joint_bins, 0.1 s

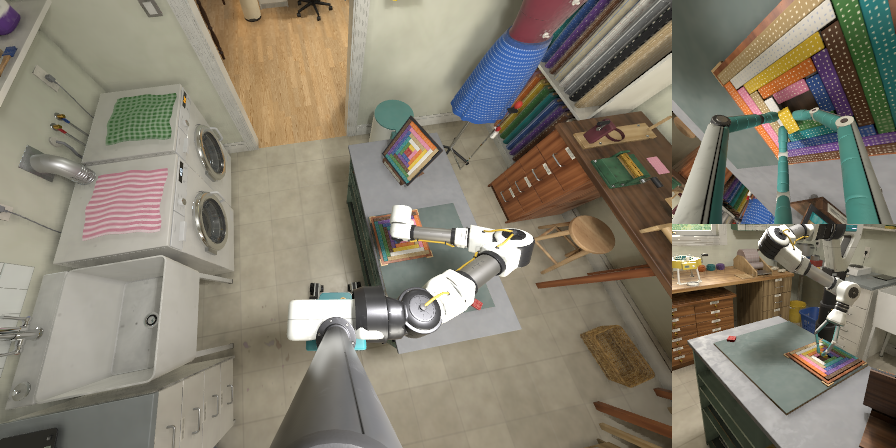R joints 78 65 -120 128 48 -83 37, 404 -381 60, 6 -37 -93, 79 59 -19, 21, tips 0 -15 198, 17 11 200, -13 6 198. Torso joints 485. Base. Camera 32 -11 1164, 36 0 -93, -1 -100 0

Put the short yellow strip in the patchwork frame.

128 128 128 128 128 128 128 9 128 128 128 128 128 128 128 129 127 128 128 128 128
